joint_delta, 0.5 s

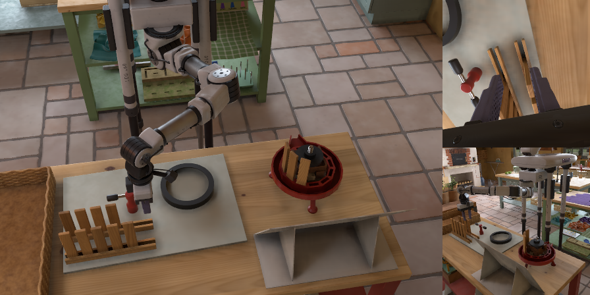R joints -31 104 89 84 76 93 -142, 799 -115 228, 0 1 -100, 100 -2 0, 36. Torso joints 677. Base. Camera 1698 -50 1439, -66 11 -74, 16 99 0

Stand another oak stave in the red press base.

R594477535441520472447500 B500500500
